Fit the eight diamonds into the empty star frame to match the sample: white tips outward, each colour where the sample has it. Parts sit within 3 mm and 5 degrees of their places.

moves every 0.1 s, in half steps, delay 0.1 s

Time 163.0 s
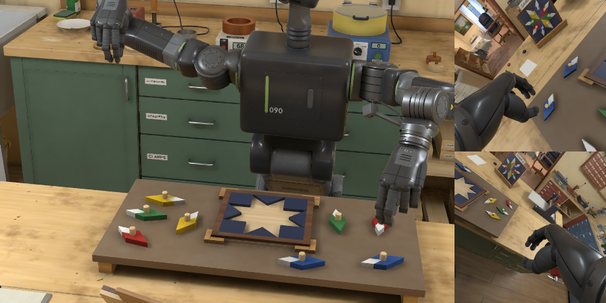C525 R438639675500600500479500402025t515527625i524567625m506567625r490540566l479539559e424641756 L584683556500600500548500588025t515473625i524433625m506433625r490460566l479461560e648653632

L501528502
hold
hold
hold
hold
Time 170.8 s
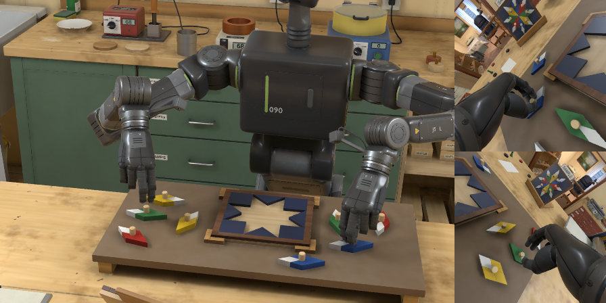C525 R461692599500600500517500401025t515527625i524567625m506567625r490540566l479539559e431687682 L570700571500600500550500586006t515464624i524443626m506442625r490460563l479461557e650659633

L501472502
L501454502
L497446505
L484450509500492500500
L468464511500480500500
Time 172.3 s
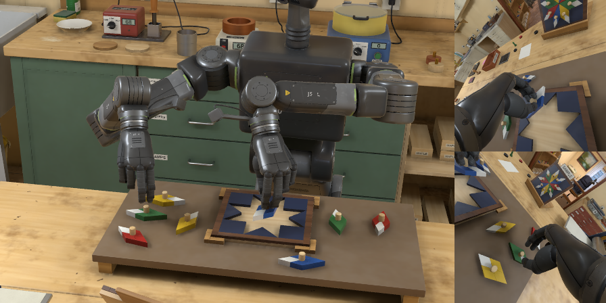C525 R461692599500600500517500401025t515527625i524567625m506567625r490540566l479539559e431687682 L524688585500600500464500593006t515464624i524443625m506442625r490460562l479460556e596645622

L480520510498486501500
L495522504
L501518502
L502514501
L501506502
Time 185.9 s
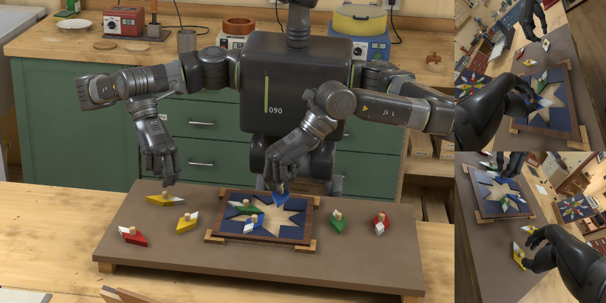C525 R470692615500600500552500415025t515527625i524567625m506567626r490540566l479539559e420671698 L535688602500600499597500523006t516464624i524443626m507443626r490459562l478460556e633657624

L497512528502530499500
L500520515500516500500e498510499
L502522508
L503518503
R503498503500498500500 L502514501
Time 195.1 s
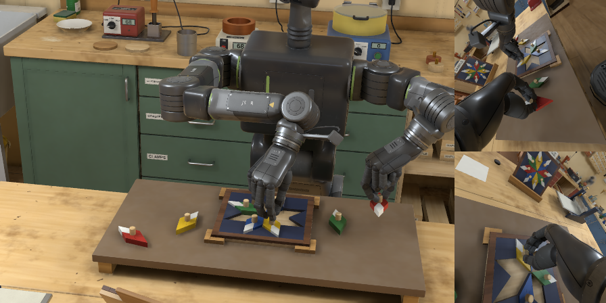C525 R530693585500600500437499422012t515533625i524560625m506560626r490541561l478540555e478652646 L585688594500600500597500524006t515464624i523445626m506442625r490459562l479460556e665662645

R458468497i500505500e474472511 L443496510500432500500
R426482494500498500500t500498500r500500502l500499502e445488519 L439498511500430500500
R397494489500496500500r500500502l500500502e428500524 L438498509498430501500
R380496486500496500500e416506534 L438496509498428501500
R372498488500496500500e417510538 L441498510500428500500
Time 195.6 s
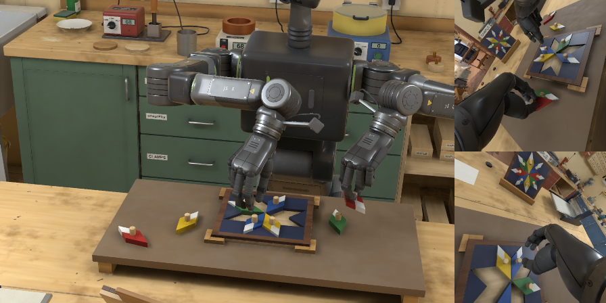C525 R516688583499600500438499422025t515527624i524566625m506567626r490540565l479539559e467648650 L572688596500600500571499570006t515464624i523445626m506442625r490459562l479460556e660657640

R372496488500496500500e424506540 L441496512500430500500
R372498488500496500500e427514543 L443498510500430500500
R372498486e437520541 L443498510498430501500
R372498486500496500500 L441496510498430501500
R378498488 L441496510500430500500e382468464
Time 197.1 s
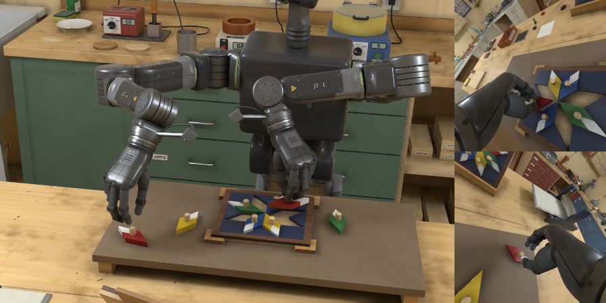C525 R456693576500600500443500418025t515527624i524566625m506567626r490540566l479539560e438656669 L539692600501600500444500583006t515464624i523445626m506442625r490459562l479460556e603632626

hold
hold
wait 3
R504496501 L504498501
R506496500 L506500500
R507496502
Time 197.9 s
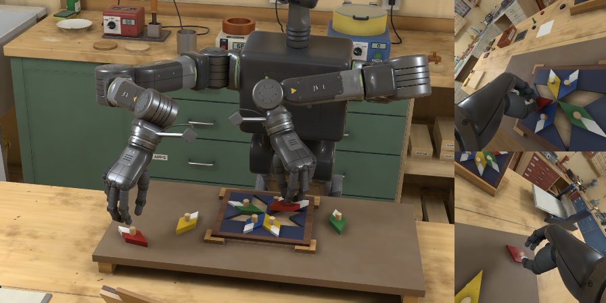C525 R456692576500600500443500418025t515527624i524566625m506567626r490540566l479539560e438655669 L539693600501600500445500583006t515464624i523445626m506442625r490459562l479460556e603632625

hold
hold
hold
R502506501 L501502502
R502514501t500503500i500498500m500496500 L500506500
R502524501t500505500i500496500m500494500 L498508499
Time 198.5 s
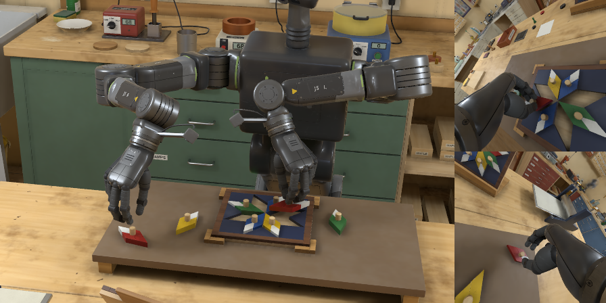C525 R457693576500600500443500418025t515527624i524566625m506567626r490540566l479539560e438656668 L539694600500600500445500583006t515464624i523445626m506442625r490459562l479460556e603633625

R502528501t500505500i500496500 L493504498
R504524501t500505500i500495500m500494499 L489502499
R502514501t500504500i500495500m500494500 L490502501
R502508501t500504500i500495500 L496504501
Rt500504500i499495500m500495500 L501506502
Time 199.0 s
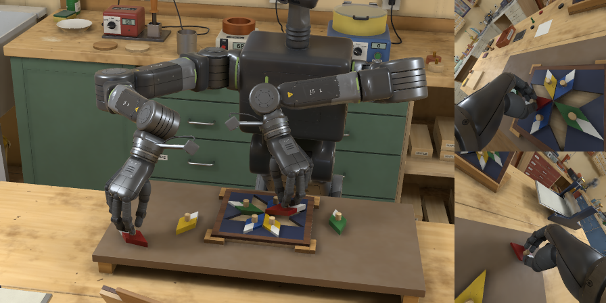C525 R457699576500600500443500418011t515533624i524560625m506559625r490540566l479539560e437659669 L537696599501600500445500583006t515464624i523445626m506442625r490459562l479460556e601634625

Rt500505500i499495500m500494500 L507508502
Rt500501500i500498500m500499500 L509508504
Rt500504498i500499499m500499498r500500499l500500499 L511504503
Rm500499498r500500498l500500498 L509500502
Rr500500497l500500497 L507498502
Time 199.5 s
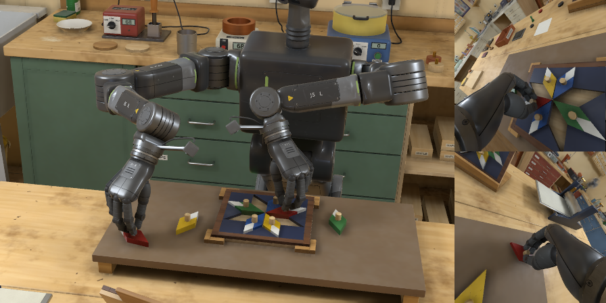C525 R457700576500600500443500418006t515535625i524557626m506555626r490540566l479539560e437659669 L538698600501600500445500583006t515464624i523445626m506442625r490459562l479460556e601635624

hold
hold
Rt500503500r499501498l501501499 L502498501t500498499
R502494501 L502496501t500499500i500501500m500501500
R502484501 Lt500501500i500499500m500499500
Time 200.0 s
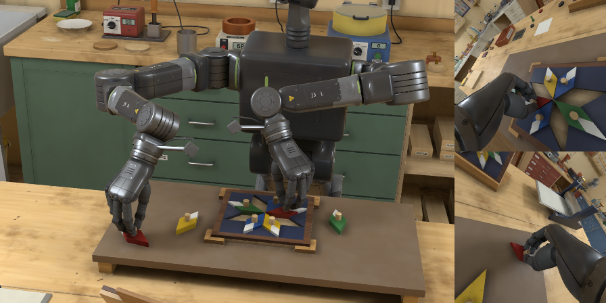C525 R457700576500600500443500418006t515535624i524557625m506556625r490541562l479540556e437659669 L538698600500600500445500583006t515465624i523445626m506442625r490459562l479460556e602635624

R502470501 L502494501t500501500i500498500m500498500
R503456503 L502486501t500502500i500497500m500497500
R507448504500498500500 L502476501t500499500i499500500m500500499
R521452507500490500500e504474499 L502464501t500502500i500497500m500498500
R541460513500480500500 L504458501t500507500i500490500m500493500r500500502l500500501e507478509
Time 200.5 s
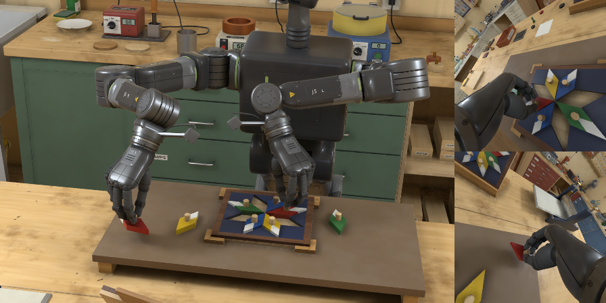C525 R458691576500600500444500417006t515536625i524558625m506556625r490541561l479540556e438656668 L538695600501600500445500583009t515466624i523443626m506440625r490459562l479460556e602634625

R569478522501466502500 L518462499l500500502e516466514
R594490532500454500500 L536470496m500495500r500500502e531462516
R614498537500444500500 L564482491501498502500i500498500r500500502l500500502e558474513
R623496538500440500500 L585492485e577490510
R625500540502438499500 L597500483500496500500l500501501
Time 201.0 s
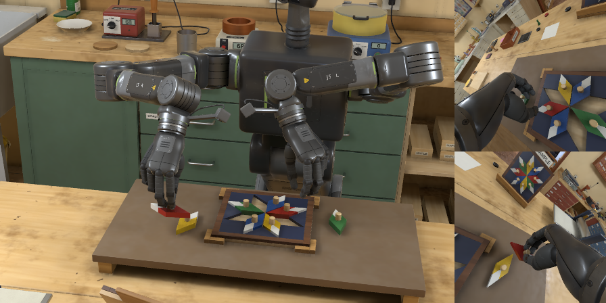C525 R479687583500600499478499403006t515536625i524558625m506556625r490541561l479540556e437653670 L547687598500600500444500583025t515473624i523433626m506433625r490459565l479460558e609626628

R623498540502438499500 L595500484r500501501
R617498538500440500500 L573504488
R608500536499446498500 L550510492
R582506527501458498500 L524516497
R555514520501472498500 L508518500
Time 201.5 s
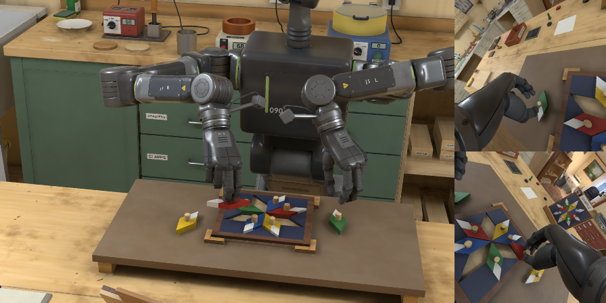C525 R508688592499600500528500404006t515536625i524558625m506556625r490541561l479540556e441656665 L566689594500600500443500582025t515473624i523433626m506433625r490460566l478461559e628628630

R526518511500486500500 L501516502
R508520506 L501508502
R501518504e500504500 L501502502
R501514502499500498500 L501500502
hold
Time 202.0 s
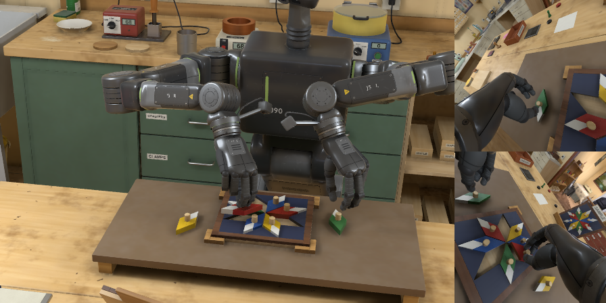C525 R514693594499600500537500407006t515536625i524558625m506556625r490541561l479540556e443658664 L566692594500600500443500582025t515473624i523433626m506433625r490460566l478461559e628630630

R501502502
hold
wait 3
R496498501 L499496502
hold
hold
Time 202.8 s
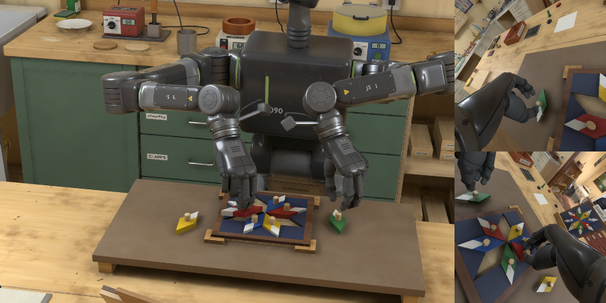C525 R513694594500600500537500407006t515536625i524558625m506556625r490541561l479540556e442659664 L566692594500600500443500582025t515473624i523433626m506433625r490460566l478461559e628630630

hold
R501502504 L501506502
R499508504 L501516502t500497500i500504500m500503500
R503508503 L499526502t500495500i500506500m500505500
R509506504 L499528502i500506500e496508495
R514502504 L501524502t500496500i500506500m500505500
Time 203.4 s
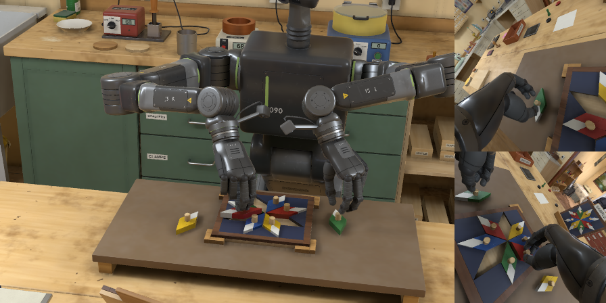C525 R513695594500600500537500407006t515536625i524558625m506556625r490541561l479540556e442660664 L566696594500600500443500582020t515471624i523436626m506435625r490460566l478461559e628632629

R514502504 L501516502t500496500i500506500m500505500
R509504504 L501510504t500496500i500506500m500505500
R503506503 Lt500496500i500507499m500505500
R497508503 L501500502t500496500i500506499m500505500
R492506500 Lt500499499i500502499m500501499
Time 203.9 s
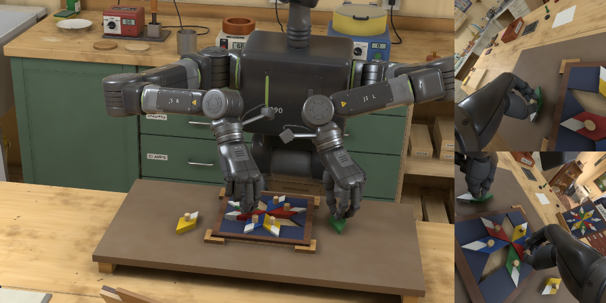C525 R515697595500600500537500407006t515536625i524558625m506556625r490541561l479540556e443660663 L566700594500600500443500582006t515466625i524445626m506443626r490460566l478461559e627633628

R492504500 Lt500496498i500501499m500501499r500499499l501500499
R494500500 Lr500500498l501500498
Lt501496499r500500497
Li499502500r500500497l500499498
hold
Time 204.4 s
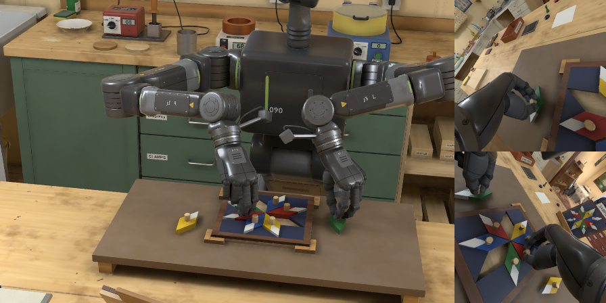C525 R514698594500600500538500407005t515536625i524558625m506555625r490541561l479540556e442661664 L566700594500600500443500582006t515465624i524446625m506443625r490460564l479461558e627633628

hold
hold
L501486502
Rt501503499i499497499m501500500 L501470502
L501454502
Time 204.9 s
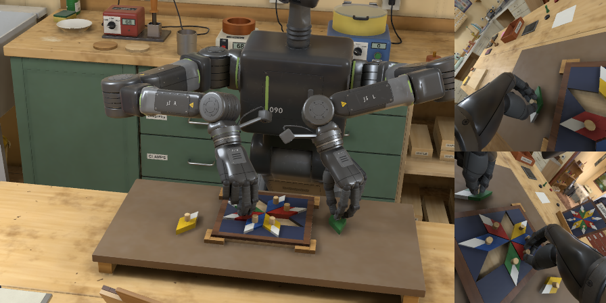C525 R514698594500600500537500407005t515536625i524558625m506555625r490541561l479540556e442661664 L566699594500600500443500582006t515465624i524446626m506443625r490460562l479460556e627633628

L499448502500502500500
R499498502 L496452501500510500500
L490462501500520500500
L483476499500538500500e517492510
Rt500502499i499498500 L475492499500552500500e523500508
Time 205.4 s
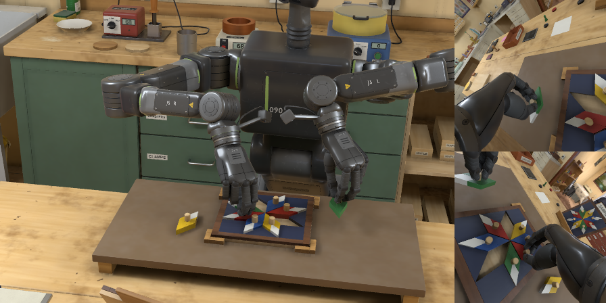C525 R514698594500600500537500407006t516536624i524558625m507556625r490541561l479540556e442661664 L565688594500600500449500586006t515465624i524446626m506443625r490460562l479460556e629629631

Rt500501500i500499500 L472498497500562500500e531510506
R501496502t500499500i500501500m500501500 L470498498498566501500e533514505
Rt500498500m500502500 L468496496498568501500
R501494502t500498500i500502500m500503500 L468498498500568500500
R501486502t500497500i500503500m500503500 L470498496501568502500
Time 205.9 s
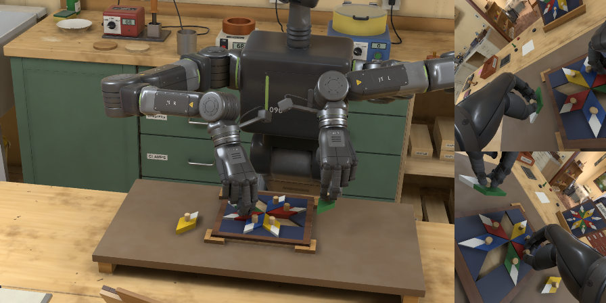C525 R514698594500600500537500407008t516535624i524559626m507556625r490541561l479540556e442661664 L558687593500600500500500600006t515465624i524446626m506443625r490460562l479460556e636631632

R501474502 L470498496501570502500
R501464502t500493500i500507500m500509500r500500502l500499501 L470500498501570502500e521524500
R499458502500502500500i500505500l500500502 L468498498501568502500
R484460500500508500500r500499503l500500502 L468498498500568500500
R464468498500516500500r500500502l500500502 L468498496498570501500
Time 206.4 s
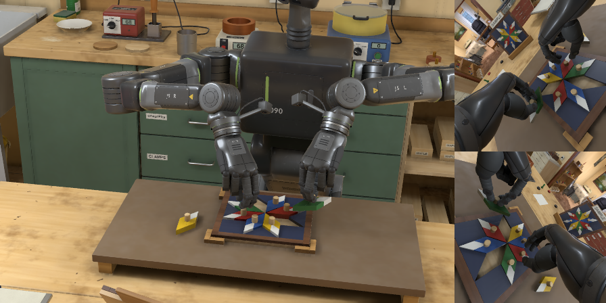C525 R514692594500600500537500407022t515528624i524566626m507565625r490541563l479540557e442658664 L550688592500600501557499582006t515465624i524446626m506443625r490460562l479460556e641637632

R434482494500530500500i499500500m499500500r500500502e479482522 L468498496498570501500
R412492491500540500500 L468498496501566502500
R398496491500546500500r500500501 L470498498501566502500
R402502492500544500500l501499501 L475502499500560500500
R423504492501534502500 L479506500498546501500
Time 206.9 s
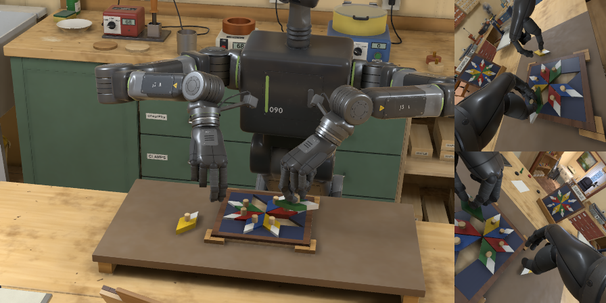C525 R496687592500600500510500401025t515527624i523567626m506567625r490540565l478540559e437655670 L542687591500600500594500535006t515465624i524446626m506443625r490460562l479460556e637645627

R449510496501524502500 L485512500498532501500
R475514499 L496520501500518500500e488512493
R492516502500504500500 L501522502
R501514502 L502518501
R502510501 L501514502
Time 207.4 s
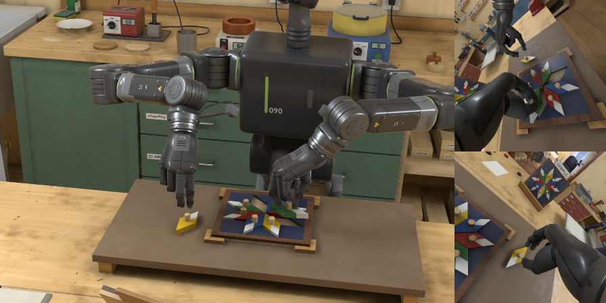C525 R484691591500600500492500400025t515527624i523567626m506567625r490540566l479539560e433657673 L538692590500600500600500510006t515465624i524446626m506443625r490460562l479460556e632650625

hold
hold
hold
R501506504 L501502502
R501516504t500503500i500496500m500497500e500502500 L499508502
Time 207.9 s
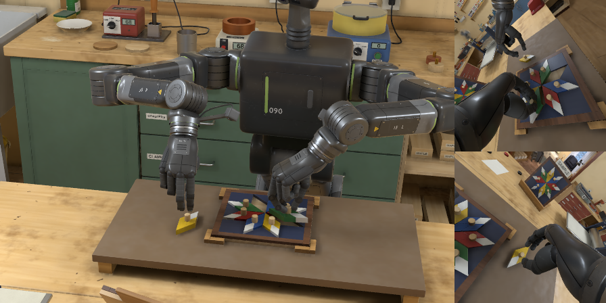C525 R484692591500600500492500400025t515527624i523567626m506567625r490540566l479539560e433658673 L538694590500600500599500510006t515465624i524446626m506443625r490460562l479460556e632651625

R501526502t500505500i500494500m500495500e500506500 L495508505
R502526499i500494500 L492506508
R501524502t500504500i500494500m500495500 L490502509
R501516504t500504500i500494500m500495500 L490502509
R501508502t500504500i500494500m500495500 L493502506
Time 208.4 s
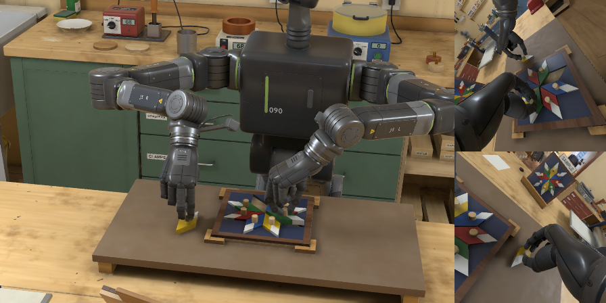C525 R484699591500600500492500400013t516532624i523559626m506561625r490540566l479539560e433660673 L536696591500600500599500510006t515465624i524446626m506443625r490460562l479460556e631652624

Rt499504500i500493499m500495500 L499506502
R501500502t499505500i500494499m500495500 L506508498
Rt500502499i500498499m500499499 L508508498
Rt501504498i500499499m500499498r500500499l500500498 L508504498
Rr500500497 L508500498
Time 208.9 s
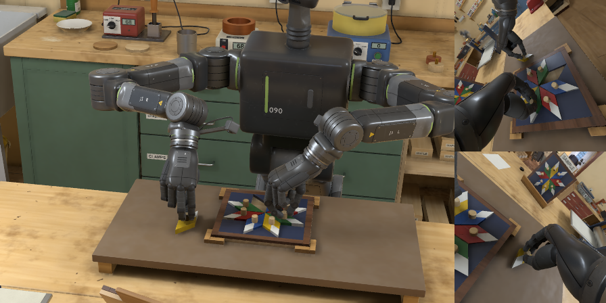C525 R484700591500600500492500400006t515534624i524554625m506557625r490540566l479539560e433660674 L537698591500600500599500510006t515465624i524446626m506443625r490460562l479460556e631653624

Rm500498499l500500497
Rr500500497l500501498
hold
hold
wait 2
R502496499
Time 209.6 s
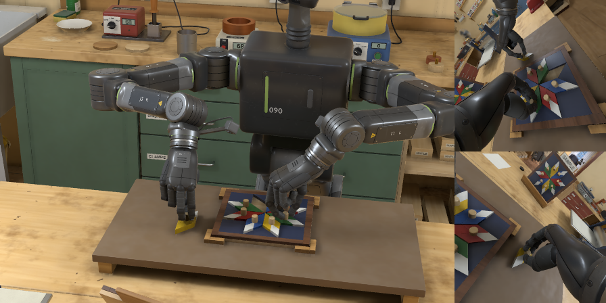C525 R484700591500600500492500400005t516535624i524554625m506557625r490540562l478540556e433661674 L537698591500600500599500510006t515465624i524446626m506443625r490460562l479460556e631653624

hold
R502498501
hold
hold
hold
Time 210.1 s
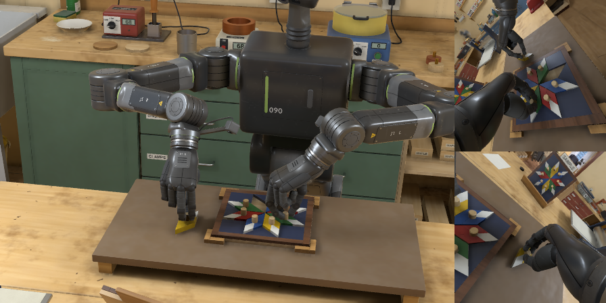C525 R484700591500600500492500400005t516535624i524554625m506557625r490540562l478540556e433661673 L537698591500600500599500510006t515465624i524446626m506443625r490460562l479460556e631653624

R502484501 L501498502t500499500i500501500
R502470501 Lt500499500i500501500m500501500
R502454501 L501496502t500501500i500499500m500499500
R505448505 L501494502t500502500i500498500m500498500
R517450510498492501500 L501486502t500503500i500497500m500497500
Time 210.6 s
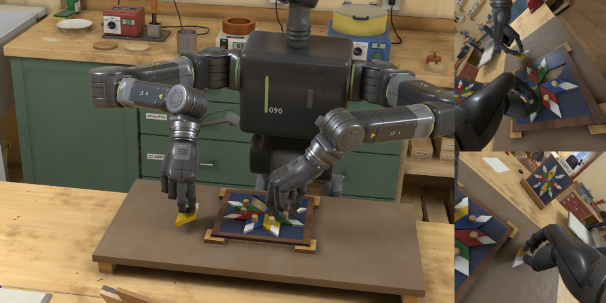C525 R485694591500600500492500400005t516535624i524554625m506557625r490540562l478540556e433659673 L537698591500600500599500510007t515466624i524445626m506442626r490460562l479460556e631653624

R536462519500482500500 L501476504t500499500i500501500m500501500
R563480532500466500500e507488494 L503464503t500504500i500495500m500495500
R585490543500454500500 L505454505t500506500i500489499m500492500r500500502l500500501
R599498551500444500500 L517452510500494500500t500506500m500492500l500501502
R607498555500440500500 L536452519500484500500t500503500i500493500r500500502l500501503
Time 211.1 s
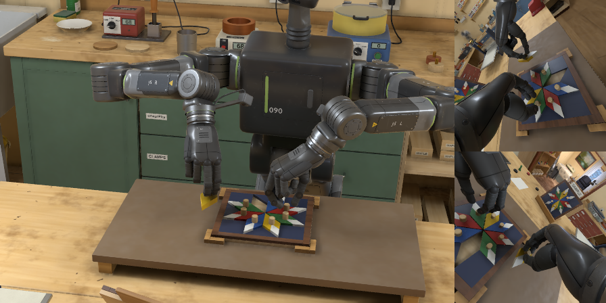C525 R499687598500600500518500402005t516535624i524554625m506557625r490540562l478540556e435655672 L538690591500600500599500511020t515471624i524437626m506436625r490460563l478460557e631650624

R604500554500442500500 L565454532500472500500i500498500r500500502e570466536
R597500550502448499500 L589452544500462500500e591464551
R575506539502460499500 L606450552500456500500e602468567
R551512527500472500500 L609450555500454500500
R525520514499486498500 L596456548500458500500
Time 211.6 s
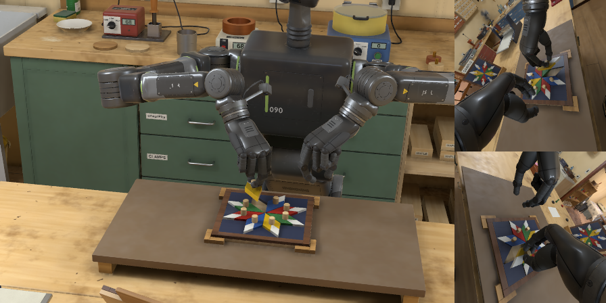C525 R522688609499600500559501419005t516535624i524554625m506557625r490540562l478540556e440656666 L558678601500600500592501540025t515473624i524433625m506433626r490460566l478461559e650642635

R508526506 L577466539502466499500
R498522501 L548476524501478498500
R496514501 L522486513501488498500
R496506501500500500500 L508492506
L501496504
